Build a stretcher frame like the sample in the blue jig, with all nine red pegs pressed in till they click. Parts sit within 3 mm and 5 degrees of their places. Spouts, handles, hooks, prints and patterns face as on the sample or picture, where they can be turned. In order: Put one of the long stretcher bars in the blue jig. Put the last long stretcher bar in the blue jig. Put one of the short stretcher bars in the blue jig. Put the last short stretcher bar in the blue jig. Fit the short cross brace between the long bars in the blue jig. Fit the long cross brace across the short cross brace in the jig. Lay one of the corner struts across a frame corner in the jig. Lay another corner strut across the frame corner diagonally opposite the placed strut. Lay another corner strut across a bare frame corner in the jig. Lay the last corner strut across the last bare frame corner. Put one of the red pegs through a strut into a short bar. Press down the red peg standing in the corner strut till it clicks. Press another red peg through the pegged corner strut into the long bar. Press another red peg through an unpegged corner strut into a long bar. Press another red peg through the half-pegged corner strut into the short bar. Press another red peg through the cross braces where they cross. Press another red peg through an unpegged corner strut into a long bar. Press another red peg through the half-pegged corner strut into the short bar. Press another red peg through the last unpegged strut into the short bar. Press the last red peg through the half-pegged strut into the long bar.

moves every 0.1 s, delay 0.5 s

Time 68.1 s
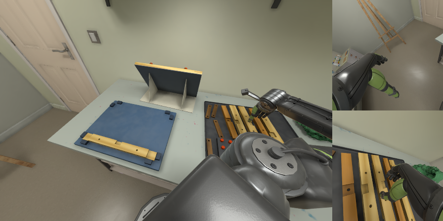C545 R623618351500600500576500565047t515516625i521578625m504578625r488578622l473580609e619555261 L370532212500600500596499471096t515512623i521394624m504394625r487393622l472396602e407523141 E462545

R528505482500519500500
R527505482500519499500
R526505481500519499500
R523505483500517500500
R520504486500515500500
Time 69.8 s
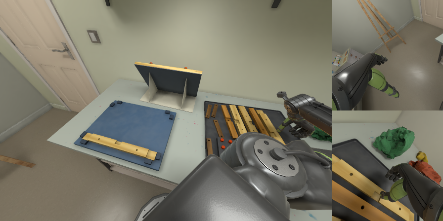C545 R657622332500600500600500495047t515516625i521578625m504578625r488578622l473580609e619557259 L369532212500600499596499471096t515512623i521394624m504394625r487393622l472396602e407523141 E462545

R508501493500506500500
R508501493500507500500
R506501495500505500500
R504500498500503500500
R502500499500502500500
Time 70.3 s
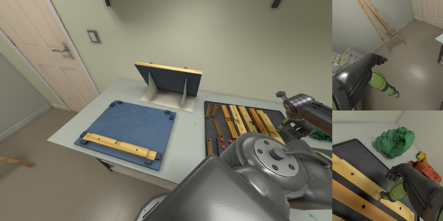C545 R656622332500600500600500495047t515516625i521578625m504578625r488578622l473580609e619557259 L369532212500600499596499471096t515512623i521394624m504394625r487393622l472396602e407523141 E462545

hold
hold
hold
hold
hold
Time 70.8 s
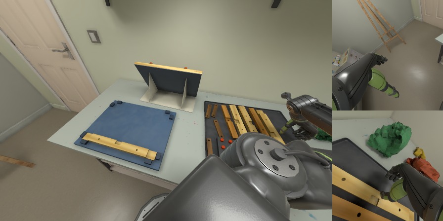C545 R660623329499600500599501486047t515516625i521578625m504578625r488578622l473580609e619558259 L369532212500600500596499471096t515512623i521394624m504394625r487393622l472396602e407523141 E462545

hold
R499502501
R499506502e500505503
R498510503e499509502
R498512503e499508502
R499510501
R500506500
R504504499
R508504498
